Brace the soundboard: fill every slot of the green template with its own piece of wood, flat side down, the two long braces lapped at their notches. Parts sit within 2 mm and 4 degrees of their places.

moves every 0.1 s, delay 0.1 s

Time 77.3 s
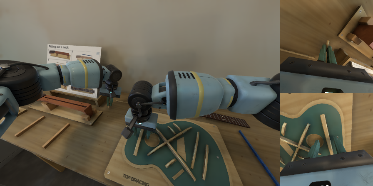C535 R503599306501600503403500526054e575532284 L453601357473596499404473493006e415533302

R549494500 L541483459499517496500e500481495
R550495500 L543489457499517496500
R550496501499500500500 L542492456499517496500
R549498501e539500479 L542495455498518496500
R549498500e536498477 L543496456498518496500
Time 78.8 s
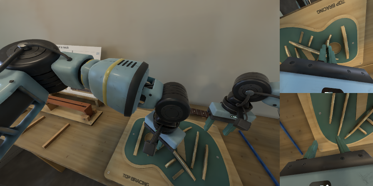C535 R581593307500600501403500526060e630535248 L518593289495600505437493577006e445522301

R533499500 L530509467497512498500
R524499501 L521511478499507499500
R516499501 L512510487500503499500
L505505495
hold
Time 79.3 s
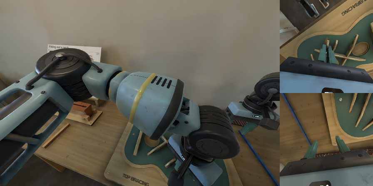C535 R597593308500600501403500526060e634537241 L532597275498600502452498588006e461527299

L500500500
R500500500
L499503500
L498508500
L498511500501500499500
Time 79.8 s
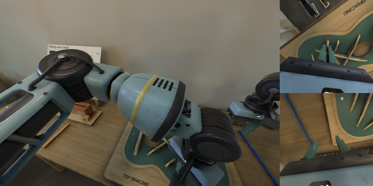C535 R598593308500600501403500526060e635537240 L533598274499600502452498588006e461527299

L499510500
L500506500
L500504500
L500504500
hold
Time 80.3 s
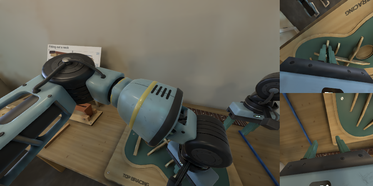C535 R598593308500600501403500526060e635537240 L532603274500600503452498588006e461529300

hold
L500500500
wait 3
L500500500500500500510
L500500500500500500509
hold
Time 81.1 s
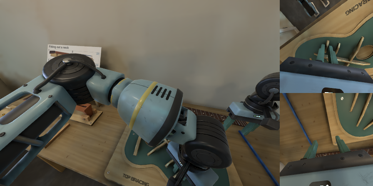C535 R598593308500600501403500526060e635537240 L532603274500600503452498588016e461529300

hold
L499498501500500500540
L497488502500500500540
L491480505500500500540
L477479513500500500535
L464482521499500500500
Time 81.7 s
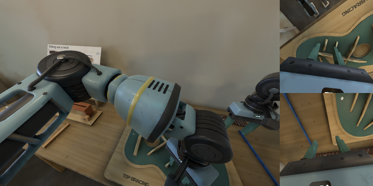C535 R598593308500600501403500526060e635537240 L530598275500600503452497588049e459527300

L458485525e451492506
L457487525e451493503
L457489524e450497501
L457489524e452499498
L457489525e453500495
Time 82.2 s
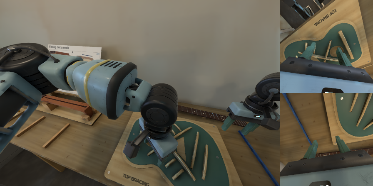C535 R598593308500600501403500526060e635537240 L509591287500600502452498588070e433524302

L457489526e454500492
L457490525e456502490
L458489525499500501500e458502488
L458488525e460502486
L458488525
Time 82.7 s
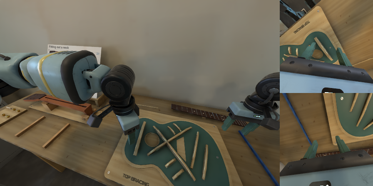C535 R598593308500600501403500526060e635537240 L488585299500600502452498588070e408524297

L460488523
L465489521
L474490516
L483493510
L492496505
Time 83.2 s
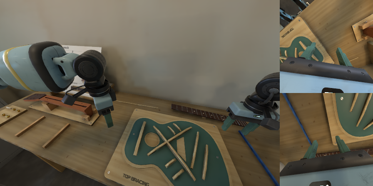C535 R598593308500600501403500526060e635537240 L466578312499600501452499588070e392527289

hold
hold
L502501498500500500460
L510505492500500500460e507496503
L521509485500500500460
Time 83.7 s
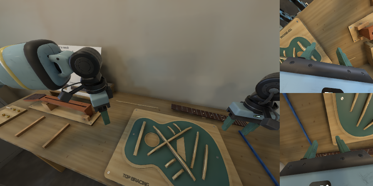C535 R598593308500600501403500526060e635537240 L464577313499600501452499588067e390527289

L531512477500500500460
L537514472500500500462
L540515470e536494515
L540515470500500500500
L540514470
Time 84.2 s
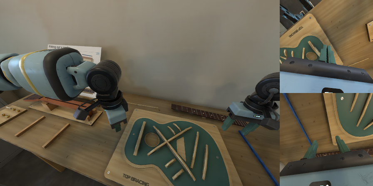C535 R598593308500600501403500526060e635537240 L481584301499600501452498588000e404525295

L540513470
L541513470500500500500
L541513469e549498507
L541512470e552499503
L540512471e551501500
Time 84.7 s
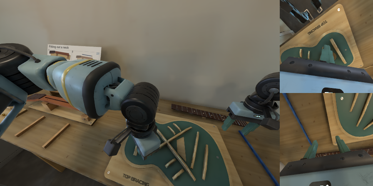C535 R598593308500600501403500526060e635537240 L503591284498600501452498588000e429524302

L538512472e548504498
L534510474e543505496
L526507480e533503495
L518505486
L509503493
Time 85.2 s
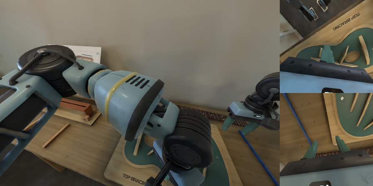C535 R598593308500600501403500526060e635537240 L520597271498600502452498588000e452525301

hold
hold
hold
hold
L500507500
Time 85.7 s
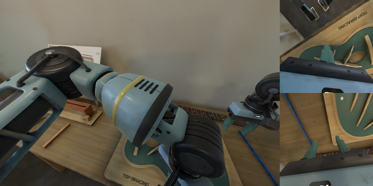C535 R598593308500600501403500526060e635537240 L524598269499600501452498588000e455525300

L500513500
L500514500
L500510500
L501505501
L502502502
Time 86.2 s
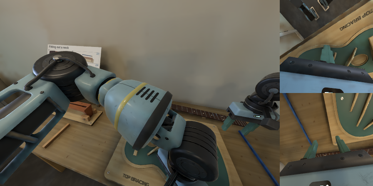C535 R598593308500600501403500526060e635537240 L524603269499600501452498588000e456528301

L503501502
L503500501
hold
hold
L499497500
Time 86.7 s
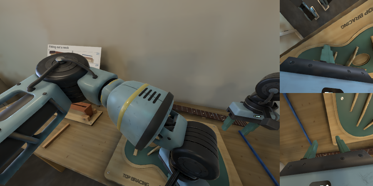C535 R598593308500600501403500526060e635537240 L525603269499600501452498588000e457529301

L499493500
L499487500
L499483500
L500481500
L500482499e499488496
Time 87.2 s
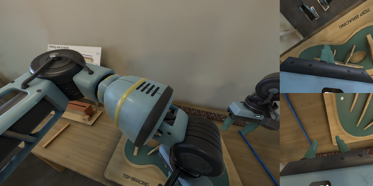C535 R598593308500600501403500526060e635537240 L525598269499600502452498588000e456527301

L500488500
hold
R500500500
hold
L498500501500500500540
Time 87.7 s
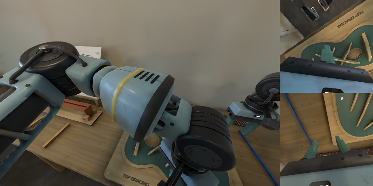C535 R598593308500600501403500526060e635537240 L525593269499600501452498588000e455523300

L489500508500500500540
L478499516500500500540
L468497523500500500540
L461495528500500500535
L458494530e448499502
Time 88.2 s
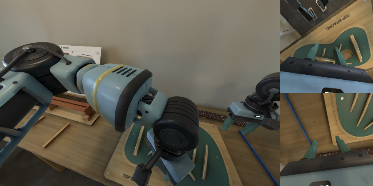C535 R598593308500600501403500526060e635537240 L514592277499600502452498588056e445524302

L458493530e449498498
L459491530
L459490530
L459489530
L459489530500500500500
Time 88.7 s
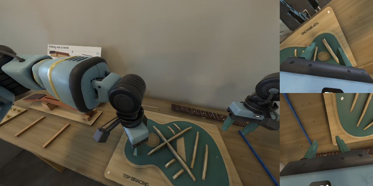C535 R598593308500600501403500526060e635537240 L492588293499600501452498588070e417525300

L460488530e459501485
L460487529e463501484
L463486527e469502485
L467486525e474501486
L475488519
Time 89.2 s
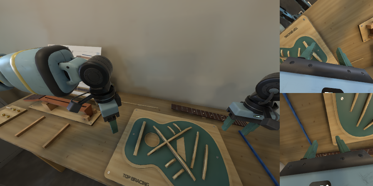C535 R598593308500600501403500526060e635537240 L471580308499600501452499588070e396526292

L483491513
L491495507
hold
hold
hold
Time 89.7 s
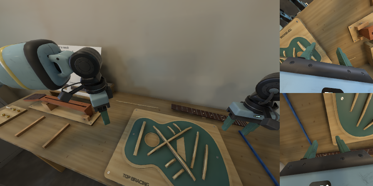C535 R598593308500600501403500526060e635537240 L464577313499600501452499588070e390527288

hold
hold
hold
hold
hold
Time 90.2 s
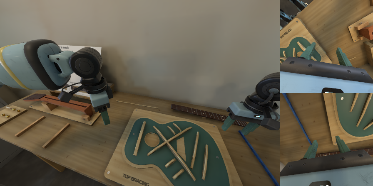C535 R598593308500600501403500526060e635537240 L464577313498600501452498588070e390526289

hold
hold
hold
hold
hold
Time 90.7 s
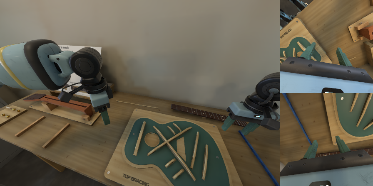C535 R598593308500600501403500526060e635537240 L464577313498600501452498588070e391526289

done
